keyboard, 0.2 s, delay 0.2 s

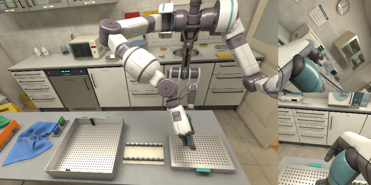R 192 539 352, 46 88 -7, -24 4 -97, 35, tips 22 19 153, 22 96 155, 9 54 93. L 429 293 293, -100 -1 -1, -1 12 99, 119, tips 21 14 152, 30 -130 154, 6 -130 154. Base. Camera 703, -5 60 80, 100 8 0

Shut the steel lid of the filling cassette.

esc
